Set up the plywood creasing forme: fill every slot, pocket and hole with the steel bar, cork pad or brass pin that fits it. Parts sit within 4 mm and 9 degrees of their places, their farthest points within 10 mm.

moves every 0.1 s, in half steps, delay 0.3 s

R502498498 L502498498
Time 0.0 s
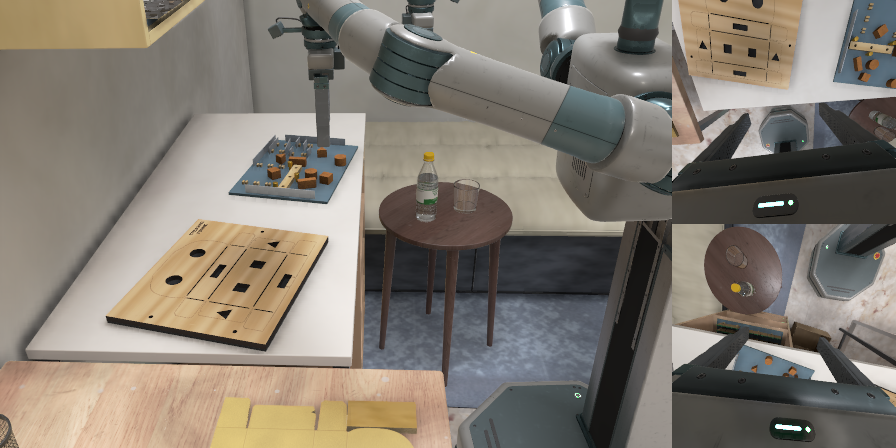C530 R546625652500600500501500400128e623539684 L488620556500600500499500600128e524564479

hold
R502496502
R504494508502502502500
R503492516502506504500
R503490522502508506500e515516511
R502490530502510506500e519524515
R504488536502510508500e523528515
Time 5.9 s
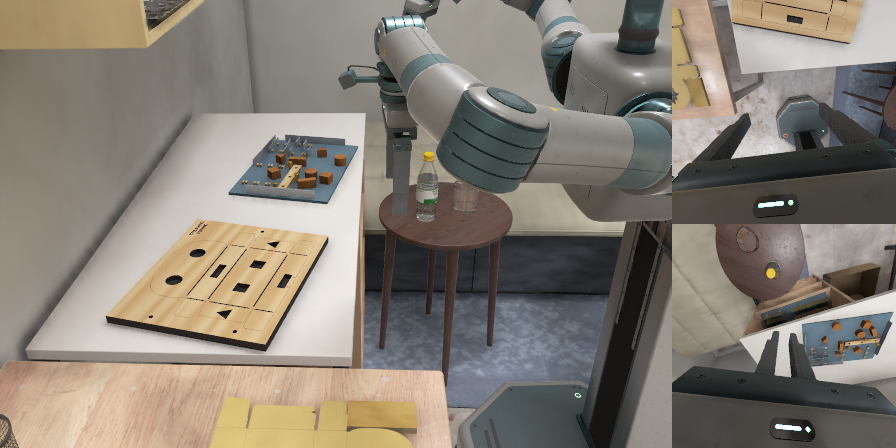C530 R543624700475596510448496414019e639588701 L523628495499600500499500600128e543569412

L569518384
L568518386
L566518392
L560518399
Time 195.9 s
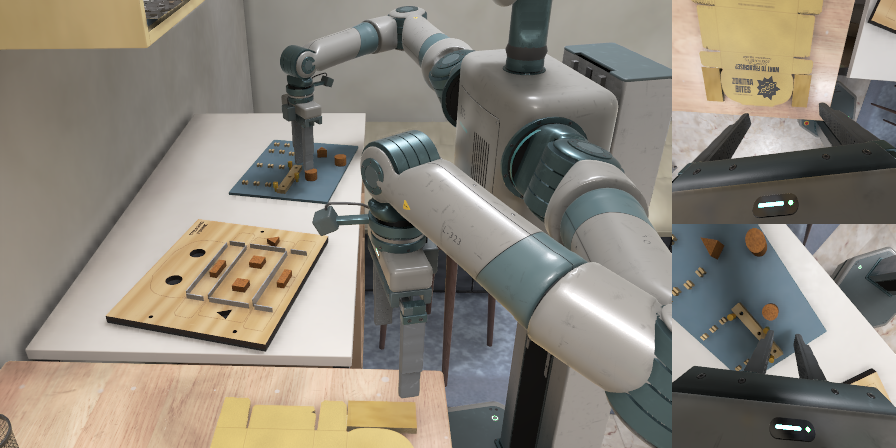C530 R473671633500600500546500411038e548593676 L513639409500600500484500599128e566590345

R527500618502534500500
R524502610502532500500
R521506595502528500500
R518510579502524500500e520498499
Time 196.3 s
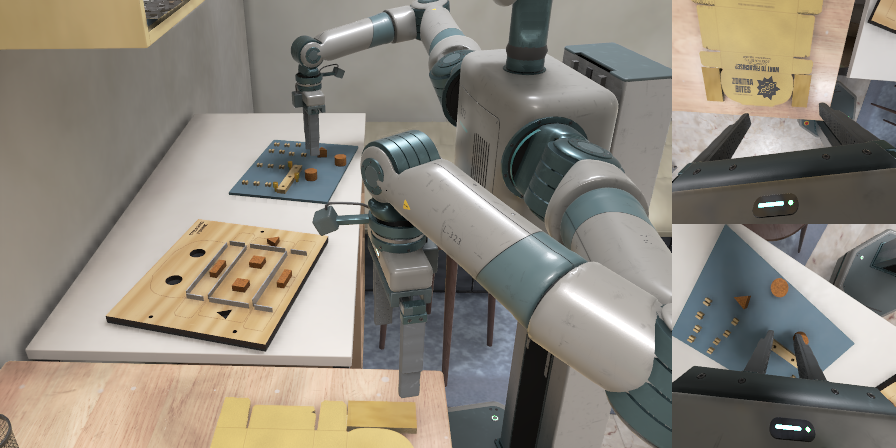C530 R478671655500600499524499403038e560589676 L513639409500600500484500599128e566590345

R515512559502518500500
R510516543500512500500
R507516524500508500500
R505514512
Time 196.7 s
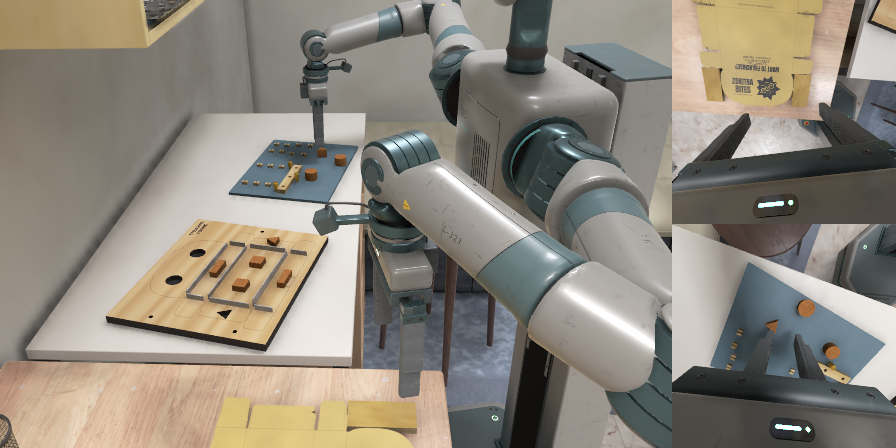C530 R481673672500600500507500400038e564587676 L513639409500600500484500599128e566590345

hold
R502502500
hold
hold
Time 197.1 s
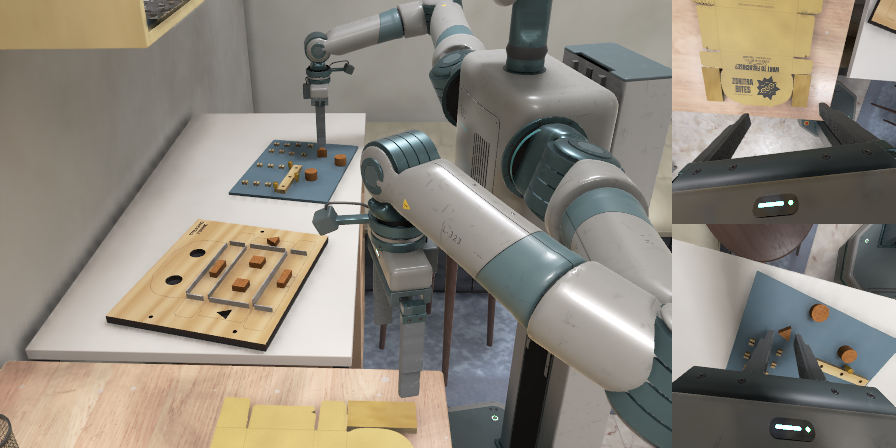C530 R482676677500600499502499400038e564587676 L513639409500600500484500599128e566590345

hold
hold
hold
R502498496
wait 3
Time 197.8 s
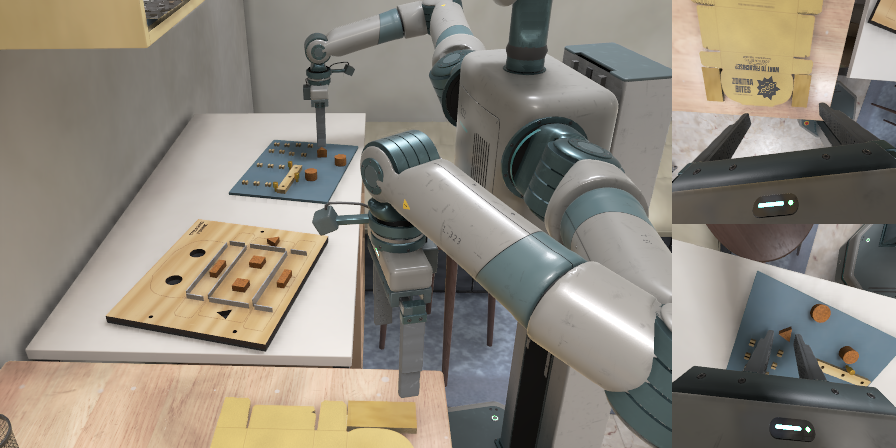C530 R482676676500600500502500400038e564587676 L513639409500600500484500599128e566590345

R502506500500500500496
R502518500
R502526498
R502526498
R502520500
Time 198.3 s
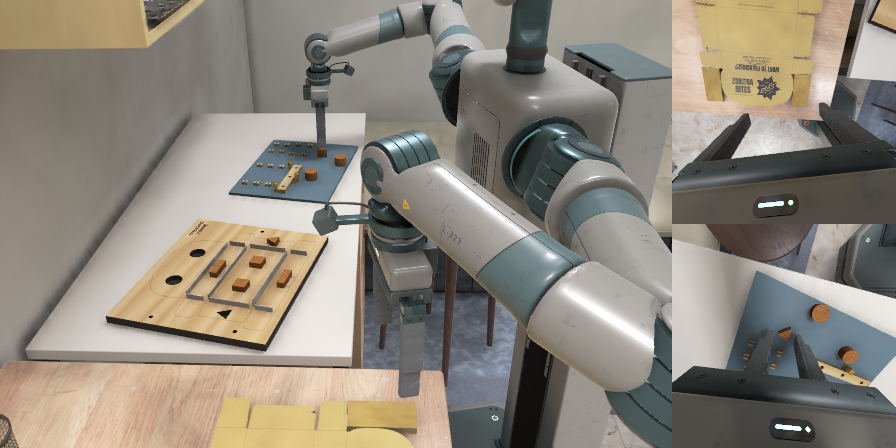C530 R482677676500600500502500400034e564588676 L513639409500600500484500599128e566590345

R502514500
hold
R502502498
hold
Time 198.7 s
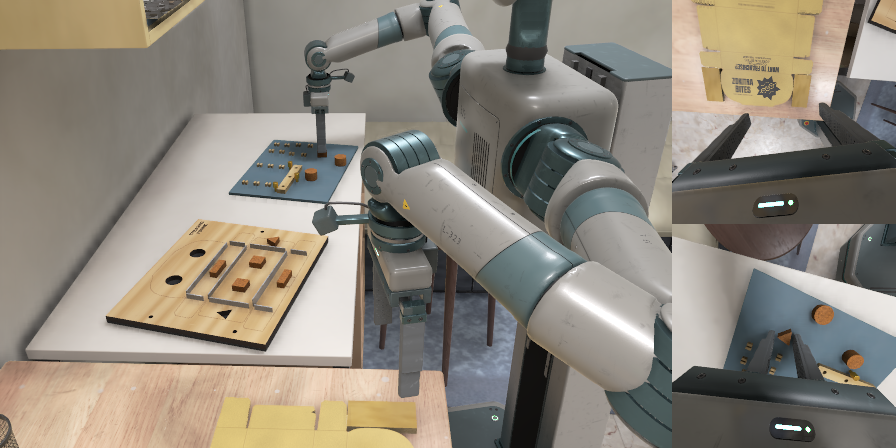C530 R482681676500600500502500400034e563588676 L513639409500600500484500599128e566590345

R502498498502500500466
hold
hold
hold
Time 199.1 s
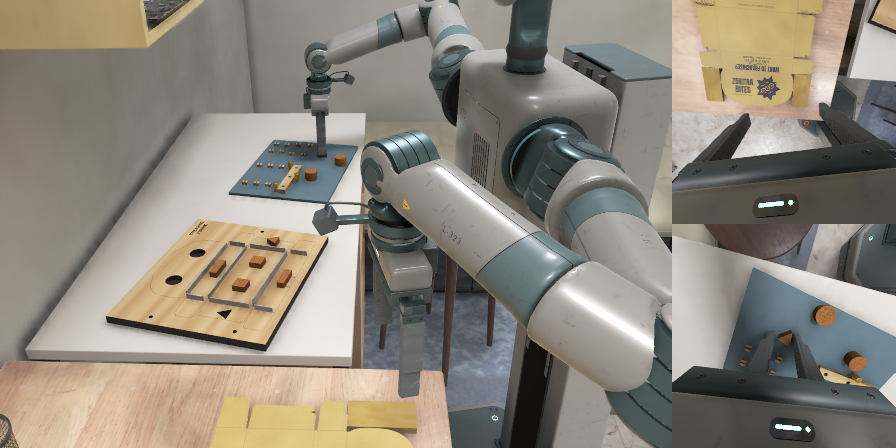C530 R482682676500600500502500400034e562588676 L513639409500600500484500599128e566590345

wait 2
R502484500
R502468500
R502446500
R500432492
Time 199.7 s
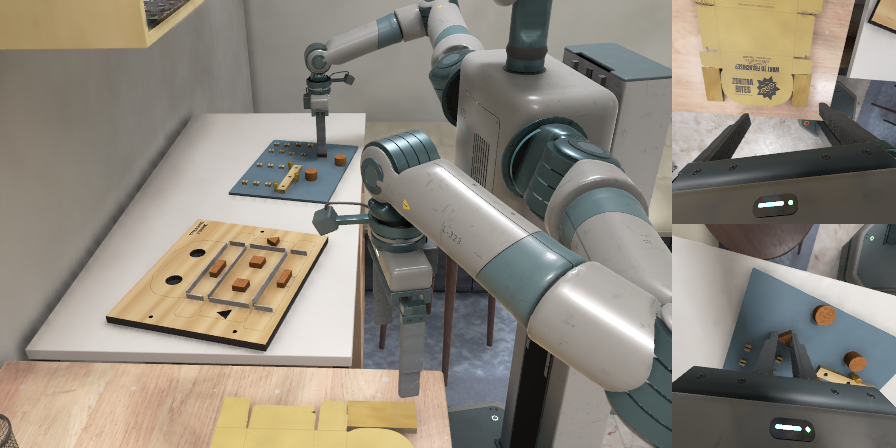C530 R482682676500600500502500400023e562588676 L513639409500600500484500599128e566590345

R494434462498492500500
R486448425500486500500
R478466395500480500500e472514502
R473482378500476500500e456524504
